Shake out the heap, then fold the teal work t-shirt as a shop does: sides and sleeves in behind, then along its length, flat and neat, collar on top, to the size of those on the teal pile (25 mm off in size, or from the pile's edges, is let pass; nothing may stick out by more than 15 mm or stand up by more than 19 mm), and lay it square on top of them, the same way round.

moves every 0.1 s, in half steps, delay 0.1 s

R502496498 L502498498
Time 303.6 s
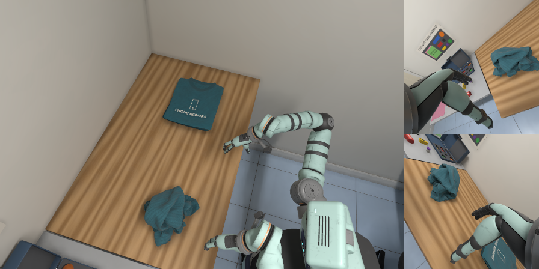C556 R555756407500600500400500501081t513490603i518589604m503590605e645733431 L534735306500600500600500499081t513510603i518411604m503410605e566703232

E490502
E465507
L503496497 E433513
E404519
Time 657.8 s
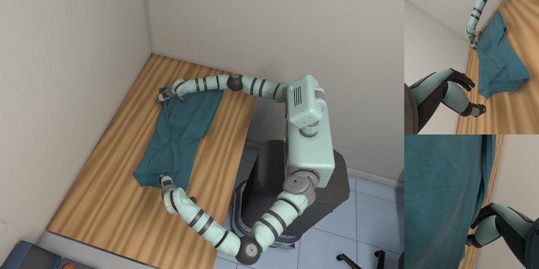C556 R463810526483576563411516458018t513525604i518554605m504556605e562759512 L481768368476597507528514405044t513489605i518433605m503432606e557744305

Rt501509498i500494499m500497499
R508496501t502517494i499488496m500494498
R508494501t501517494i499488496m500493498
R506494501
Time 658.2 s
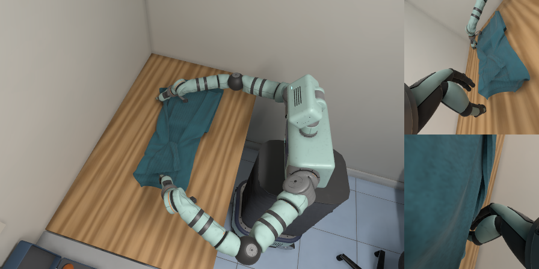C556 R463810526483576563411516458001t514535601i517547603m504550603e563759513 L481768368476597507528514405044t513489605i518433605m503432606e557744305

R506494501t501510497i500493498m500497500
R508494501m500498499
R508494501t501511496i500491497m500497500
Ri499490496m500497499
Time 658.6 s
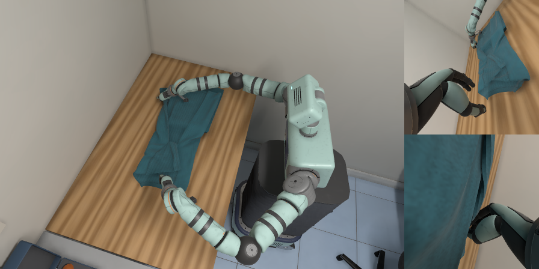C556 R464810526483576563411516458000t514536602i518548604m504547603e564758514 L481768368476597507528514405044t513489605i518433605m503432606e557744305

Rt501511495i499489496m500497500
R504494499t501512495
hold
Ri500488496m500499500
Rt501513495
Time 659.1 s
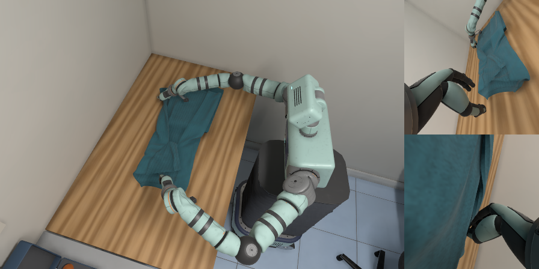C556 R464809526483576563411516458000t514536602i518547605m504544603e564758514 L481768368476597507528514405044t513489605i518433605m503432606e557744305

Rm500499500
Rt501514494i499488495m500498499
R506492501i499487495
R512478502494504501500t501514494
R515464504490510501500m500499500
R515458504490510501500
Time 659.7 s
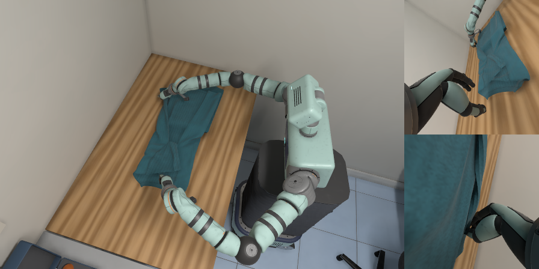C556 R466806526485578561409514460000t513536603i517547605m504542602e565756517 L481768368476597507528514405044t513489605i518433605m503432606e556744305

R517458504490510501500i499486494m500499500
R517460504490510501500t501515494
R513464504492508501500
R508478503494506499500
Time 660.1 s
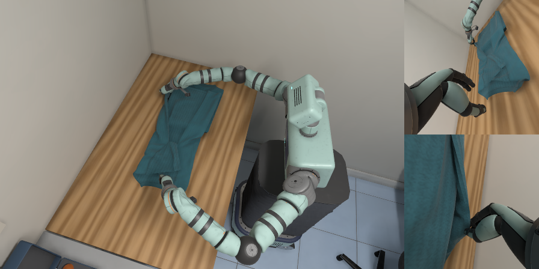C556 R468798527488582556407510466000t512536603i516548605m504542602e567753521 L481768368476597507528514405044t513489605i518433605m503432606e557744305

Rm500499500
R502496500500500500500i501485494
hold
Rm500498500
R506492499498502500500t502515493 L501496504500502500500
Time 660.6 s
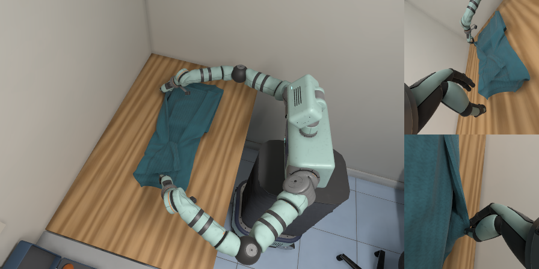C556 R468797527490583556406511467000t513536603i517548606m504542603e567753521 L481768368476597507528514405044t513489605i518433605m503432606e556744305

R514478498492508501500 L488496518501510504500
R522466499488516502500t502516493i500484494 L478496531501518506500
R524462501486520502500m500499499 L475496536503520506500
R524462501484520500500 L473498536503520508500
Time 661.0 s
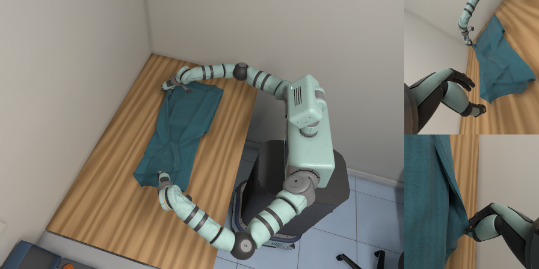C556 R472791527494587550403507476000t513537603i519547606m504541603e570750524 L476768374475596511516516403044t513489605i518433605m503432606e551747312

R524462501484518500500m500498499 L473496536501520508500
R526464500484520500500 L473496536501520508500
R532480497482522503500 L474498542503514508500
R538496497482524505500 L472500546503508510500
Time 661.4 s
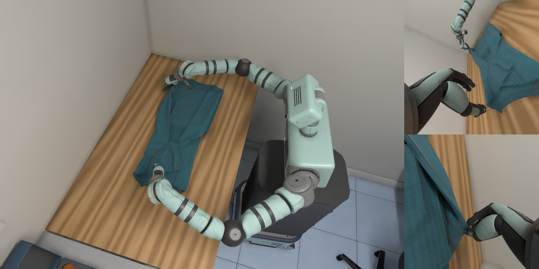C556 R478785526500592539401504490000t513537603i519546606m503540603e573747529 L469768382471594517501518402044t513489605i518433605m503432606e544748323

R540504498482524505500 L473502548503508510500
R540504498482524505500 L473500548503508510500
R538504497480524505500e523496519 L472500546501506510500
R538508497482524503500 L472500546501506510500
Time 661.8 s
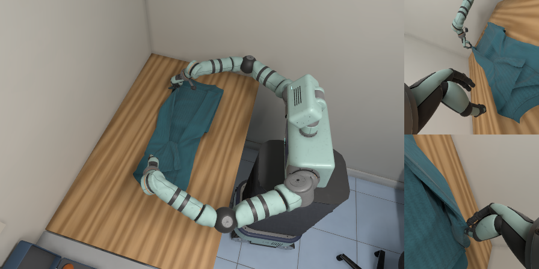C556 R486787526502597525400500509000t513537603i519546606m503540603e580747535 L462769393466592521494520402044t513489605i518433605m503432606e539749334

R534514497484522502500 L474500542503506510500
R530524500486522504500 L477502538501504510500
R526528498488522504500 L477500538501504510500
R526530498488520502500 L477500538501504510500
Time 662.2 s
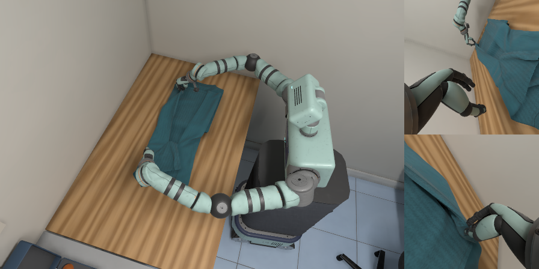C556 R493793525503599514404499526000t513537603i519546606m503540603e585748538 L455770403461589524488521403044t513489605i518433605m503432606e535747347

R528530498488520502500 L477502538501504510500
R526526498490518501500 L480500533501504510500
R516512498494510501500 L493498519
R506500497
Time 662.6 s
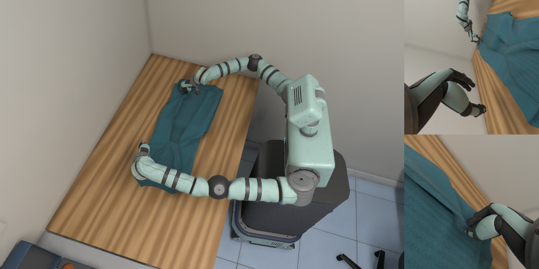C556 R497799525503600507407500538000t513537603i519546606m503540603e588750540 L450771410457586526484521404044t513489605i518433605m503432606e534742362

hold
R501496496500500500500
hold
hold
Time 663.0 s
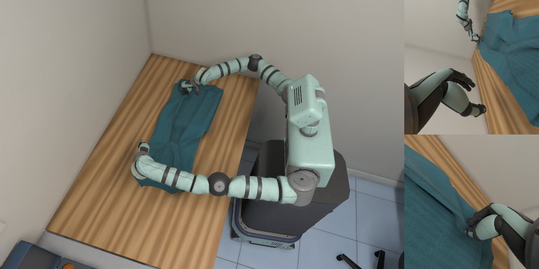C556 R497799524503600506407500538000t513537603i519546606m503540603e588750540 L450771410457586526484521404044t513489605i518433605m503432606e534742362

hold
R500496498
hold
hold
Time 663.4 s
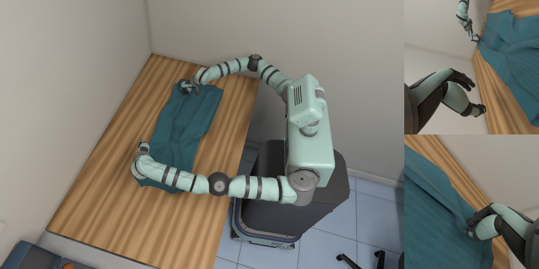C556 R497799524503600506407500538000t513537603i519546606m503540603e588750540 L450771410457586526484521404044t513489605i518433605m503432606e534742362

hold
R508502501498504500500
R512506500494506499500
R514508500492506497500
R514508500492506497500
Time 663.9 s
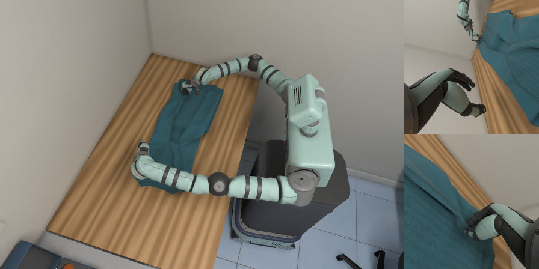C556 R498800525504600503409502541000t513537603i519546606m503540603e589751540 L450771410457586526484521404044t513489605i518433605m503432606e534742362

R514508500492506497500
R514508500493506497500
R510504499t501511495i497489495m500501500
R508500499t500501499i498496498m500505501
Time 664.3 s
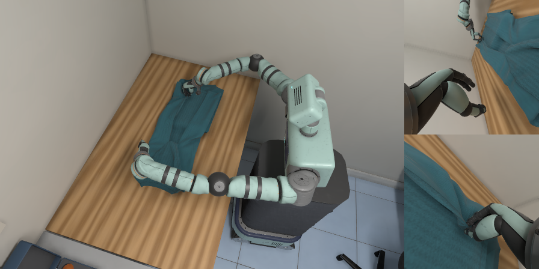C556 R501802525506600497411506544000t513537603i519546606m503540603e590751541 L450771410457586526484521404044t513489605i518433605m503432606e534742362

Rt500492501i499503499m500509502
R506502499t501493502i500501500
R506502499t501488502i500506500m500511503
R506500499t501494501i499504500m500508502
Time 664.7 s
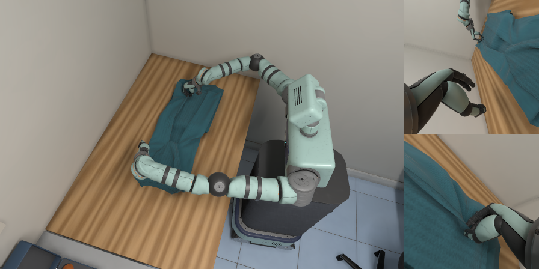C556 R501802524506600497411506544004t512531604i518549605m503548604e591751541 L450771410457586526484521404044t513489605i518433605m503432606e534742362

R510500499t500494500i499508499m500510501
R514500496t500499500i499505500m500507501
R514498496t500497500i499507500m500509501
R514494496t500497500i500505500m500507501
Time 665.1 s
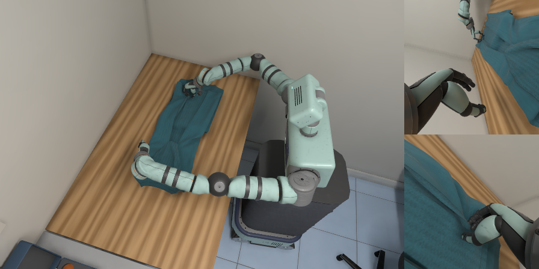C556 R503802524506600497411506544019t513525605i518557605m503556605e592750542 L450771410457586526484521404044t513489605i518433605m503432606e534742362

R511476492502492502500t500496500i500505500m500507500
R506456487507484505500t500496500m501505500
R504444483509482505500t500496500i500502500m501504500
R503442479511482505500t500496500i500502500m500503500
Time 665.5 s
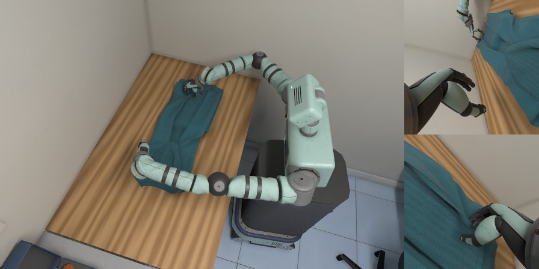C556 R504798522504600500408504539028t513522605i518562605m504563606e594748543 L450771410457586526484521404044t513489605i518433605m503432606e534742362

R500450458509476505500i500501499m500502499
R495458438507470505500t500497500m500502499
R494462428507468505500i500499500m500498500
R495460426507466505500t500498500
